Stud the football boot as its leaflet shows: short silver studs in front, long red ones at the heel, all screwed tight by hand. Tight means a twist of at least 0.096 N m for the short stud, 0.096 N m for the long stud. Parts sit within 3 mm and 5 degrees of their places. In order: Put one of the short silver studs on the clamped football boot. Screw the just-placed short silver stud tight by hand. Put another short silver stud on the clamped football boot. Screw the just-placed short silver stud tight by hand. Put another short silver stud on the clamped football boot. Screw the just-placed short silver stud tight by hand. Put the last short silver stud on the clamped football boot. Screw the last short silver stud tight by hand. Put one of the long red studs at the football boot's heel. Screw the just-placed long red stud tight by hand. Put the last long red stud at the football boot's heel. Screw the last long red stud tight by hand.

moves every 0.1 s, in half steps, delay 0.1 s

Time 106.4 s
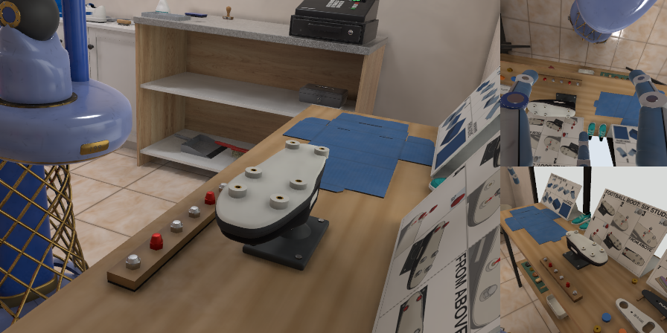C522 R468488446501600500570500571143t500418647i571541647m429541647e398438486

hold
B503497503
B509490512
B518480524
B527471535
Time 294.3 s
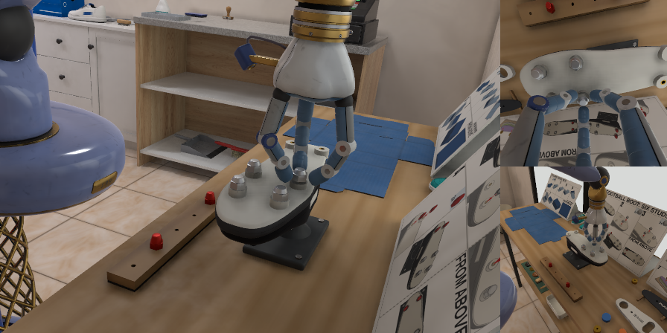C522 R521547376500600500584500554023t500481647i517510646m483510647e456457418

R500500500501388502500
R500500500500390500500
R500502500502388499500
R499502498502388499500
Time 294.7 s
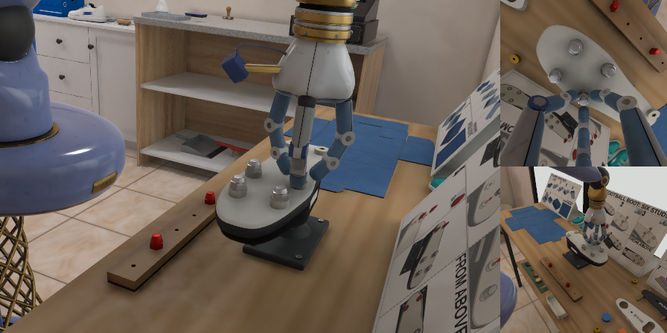C522 R521547377500600500516500599023t500481647i517510646m483510647e454457413

R499502498500388500500
R500502500500394500500e494500487
R501500502502430499500
R500500500500472500500
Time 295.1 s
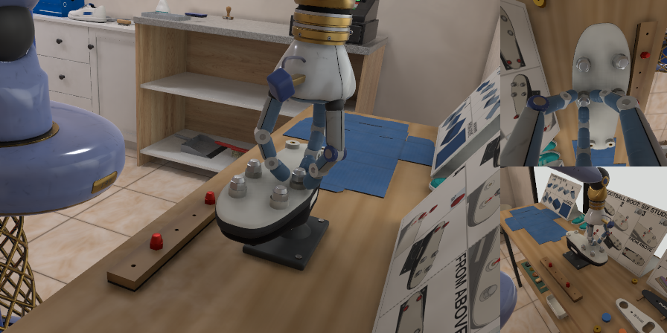C522 R521548376500600500441500581023t500481647i517510646m483510647e452457409

R497500500500496500500
hold
Rt500502500i499499500m502499500
Rt500505500i496498500m504497500
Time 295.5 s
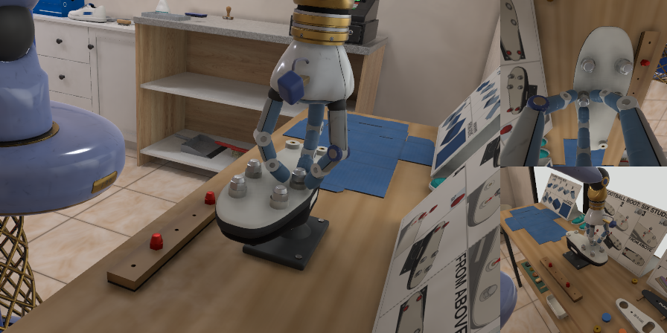C522 R521548376500600500437500578023t500481647i517510646m483510647e452457409

Rt500505500m504497500
Rt500505500i496497500m504497500
Rt500501500i496497500m505497500
Rt500502499i499499499m502499499
Rt500505497i495497497m505497496
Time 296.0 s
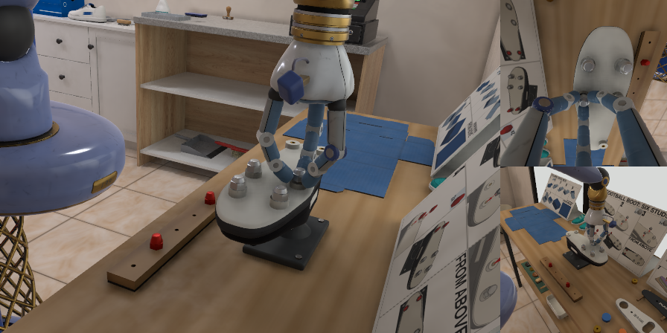C522 R521548376500600500437500578014t500485647i513507647m487507648e452457409

Rt500509496i491495495m509495494
R500500500500506500500t500510496i489494494m511494494
R501498502500542500500t500509496
R501500502500584500500
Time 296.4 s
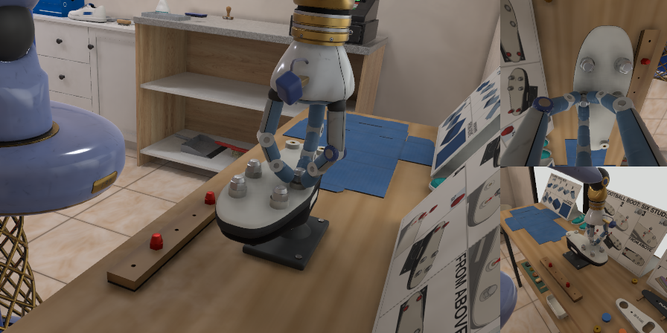C522 R521548376500600500442500581012t500486647i512507646m488507646e452457409

R500500500498606501500m510493494
R500498500498612501500
R501500502500612500500
R501500502500612500500
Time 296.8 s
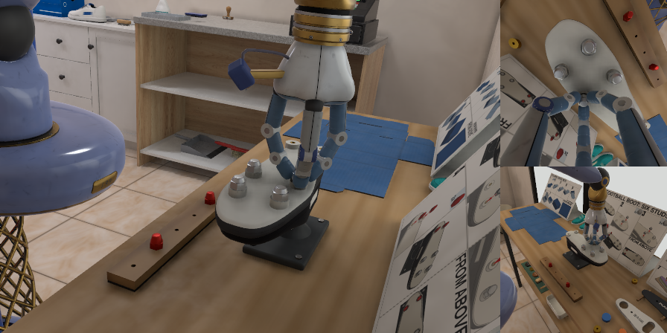C522 R521548376500600500516500599012t500486647i512507646m488507646e454457412

R500498500498612501500
R500498500498612501500e514504527
R500500500500612500500
R501498502500612500500
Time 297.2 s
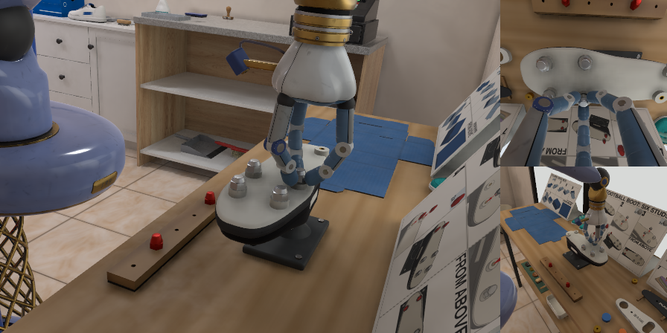C522 R521548376500600500584500554012t500486647i512507646m488507646e456457417

R501498502498612501500
R501500502498612501500
R501498502498612501500
R500498500500612500500
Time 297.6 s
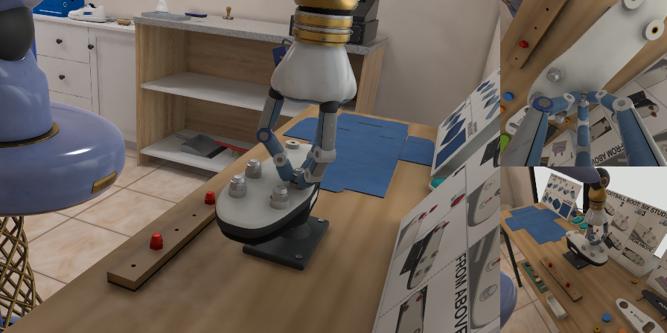C522 R521548376500600500597500474012t500486647i512507646m488506646e459458421

R500500500499612498500
R500498500497612500500e515508529
R501498502498612501500
R501500502498612501500
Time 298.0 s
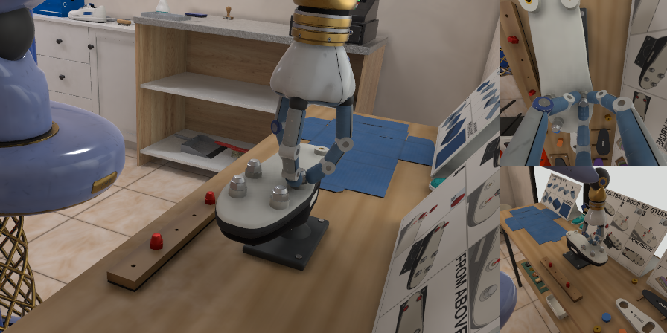C522 R521548376500600500545500411012t500486647i512507646m488506646e461460426

R500500500500612500500
R501500502500612500500
R501498502498612501500
R500498500498612501500
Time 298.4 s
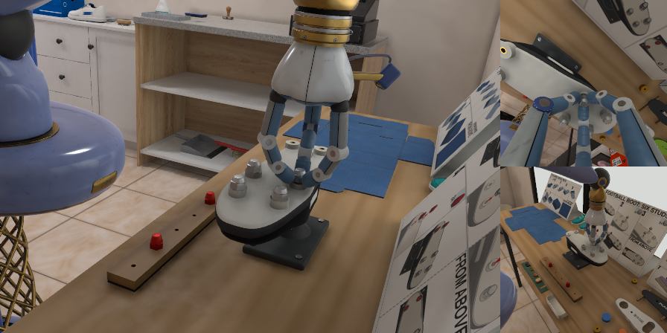C522 R521548376500600501464500407012t500486646i511507646m488507646e465462430

R500500500497612500500e517518527
R500500500497612500500
R500498500498614501500
R500500500500612500500
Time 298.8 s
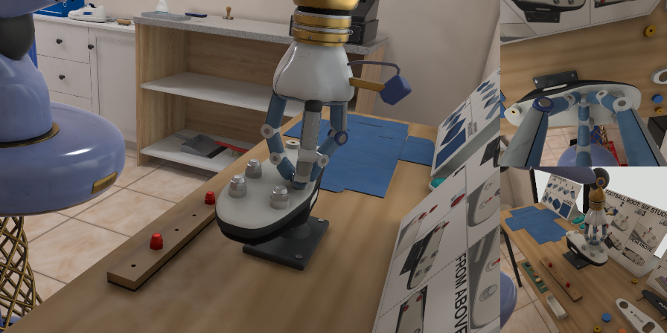C522 R521548376500600500407500464012t500487646i512508646m488507646e468466435

R500500500500612500500
R500498500498612501500e520526522
R500498500498612501500
R500498500498608501500
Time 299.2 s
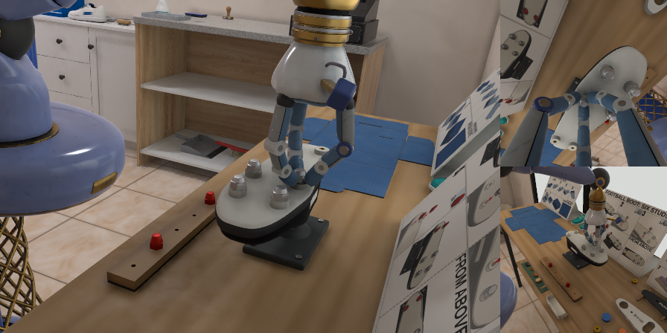C522 R521548376500600500411500545012t500487646i512507646m488507646e472470440

R500500500500570500500i489494494m509492495
R500500500500526500500
hold
Rt500507496i491495495m508494495
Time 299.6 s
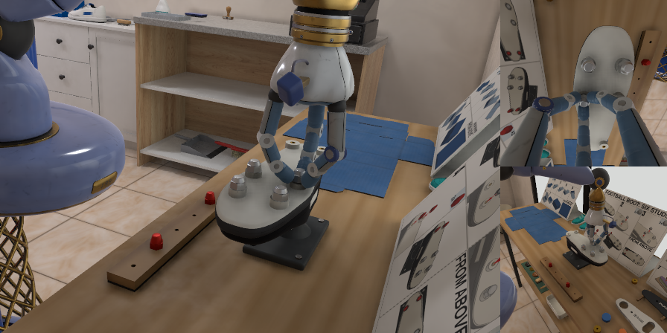C522 R521548376500600500437500578012t500487646i512507646m488507646e474474442

Rt500506497i493496496m506495496
Rt500502499i497498499m502498499
Rt500499500i501500500m499500500
Rt500499500i501501500m499500500
Rt500498500i501501500m499501500
Rt500498500i502501500m498501500
Rt500497500i503502500m497502500
hold
Rt500498500i501500500
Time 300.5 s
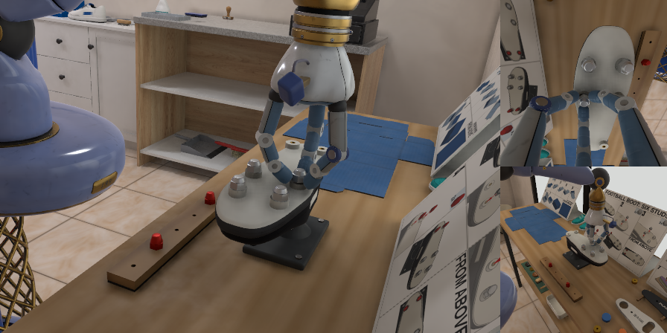C522 R521548376500600500437500578019t500483647i515509647m485509647e474474442

hold
R500498500500496500500
R500498500500458500500
R500498500500414500500e488484489
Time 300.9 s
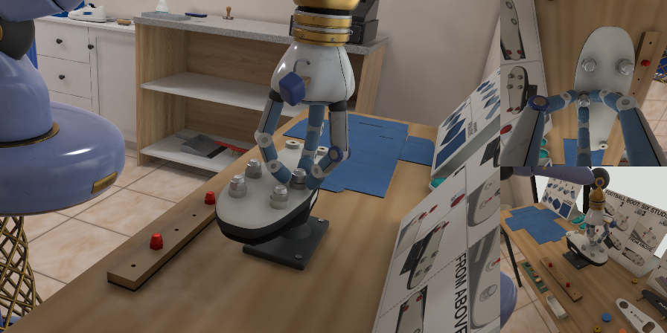C522 R521548376500600500433500575023t500481647i516510647m483510647e474474442

R498498501502392499500i501500500
R500498500502390499500
R500496500500388500500
R501496502500388500500
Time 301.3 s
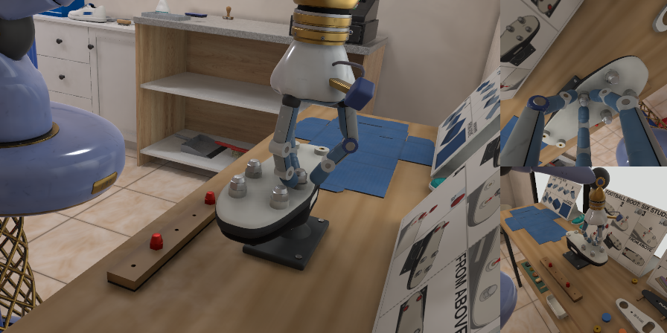C522 R521548376500600500400500506023t500481647i517509647m483510647e471469438

R500498500500388500500e486482483
R500498500502388499500
R500500500502388499500
R499498498502388499500
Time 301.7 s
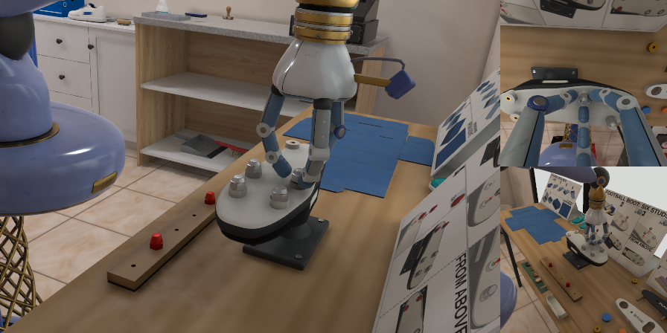C522 R521547377500600500430500429023t500481647i517509647m483510647e467465434

R498500501500388500500
R500500500500388500500
R500500500503388500500e489492480
R500498500503390500500
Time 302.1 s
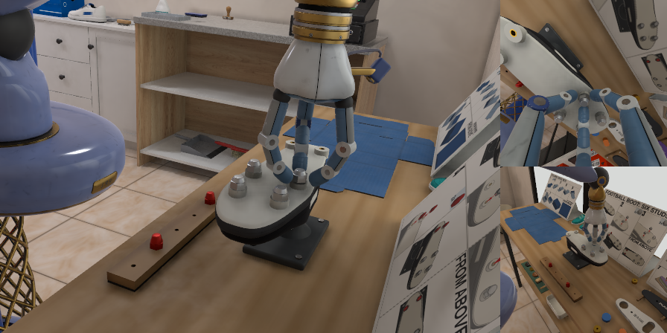C522 R521548377500600500506500400023t500481647i517509647m483510647e463461429

R500498500502390499500
R500498500502388499500
R500500500500388500500
R500500500500388500500
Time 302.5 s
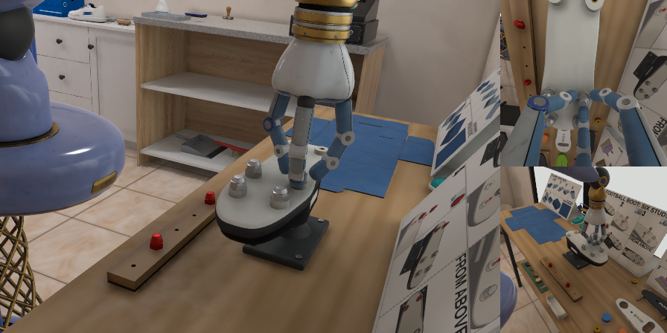C522 R521547377500600500578500437023t500481647i517509647m483510647e461459425

R500500500502388499500
R500500500503388500500
R500500500500390500500
R500498500500388500500e492496486
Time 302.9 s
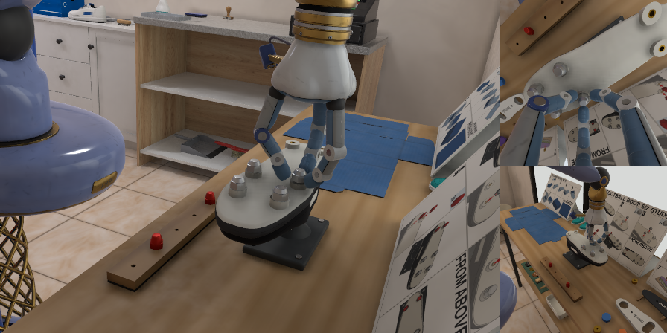C522 R521548377500600500599500516023t500481647i517509647m483510647e458458419

R498498501502388499500
R500500500503388500500
R499500498500388500500
R500502500500388500500
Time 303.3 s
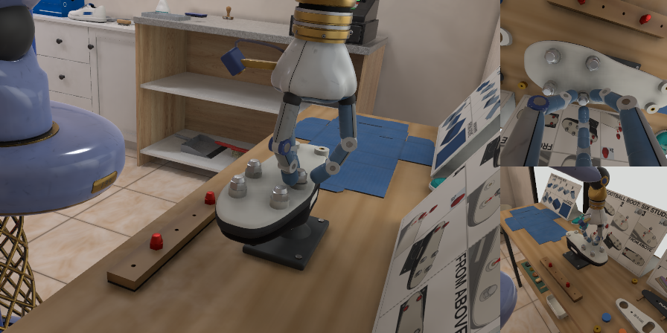C522 R521547376500600500554500584023t500481647i517509647m483510647e455457416

R500502500502390499500
R500502500502388499500
R500502500500388500500
R500500500500394500500
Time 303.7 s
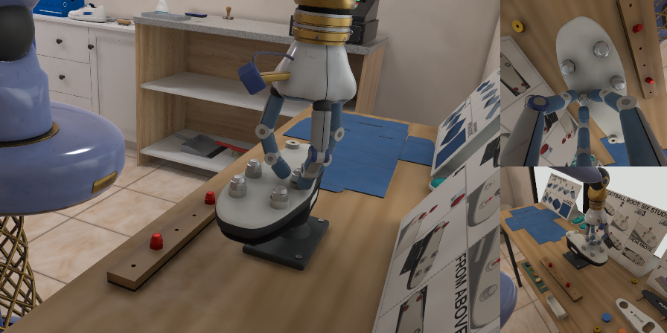C522 R521548377500600500474500596023t500481647i517509647m483510647e453457411

R500500500500432500500e497502493
R499500498500474500500
hold
R500500500
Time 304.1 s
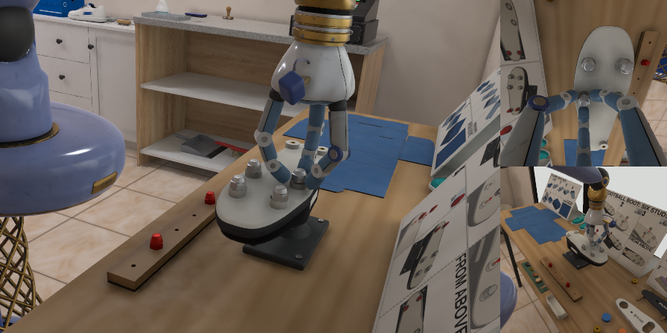C522 R521548376500600499437500578023t500481647i517509647m483510647e452457409

Rt500502500i498499500m502499500
Rt500505500i496498500m504497500
Rt500505500i496498500m504497500
Rt500505500i495498500m505497500
Rt500501500i495498500m505497500
